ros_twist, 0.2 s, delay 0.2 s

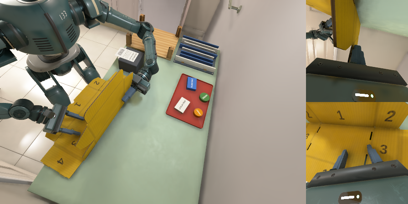R 448 -159 880, 61 53 -59, 66 -75 0, 60. L 517 47 962, 17 -97 -19, 99 17 0, 0. Base. Camera 804 -179 1554, -28 44 -85, 72 68 12

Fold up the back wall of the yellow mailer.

right_twist: {linear: {x: 0.000, y: 0.000, z: 0.000}, angular: {x: 0.00, y: 0.00, z: 0.00}}
right_gripper: {position: 0.060}
left_twist: {linear: {x: -0.102, y: -0.046, z: -0.020}, angular: {x: 0.33, y: 0.03, z: -0.32}}
left_gripper: {position: 0.000}
cmd_vel: {linear: {x: 0.000, y: 0.000}, angular: {z: 0.00}}
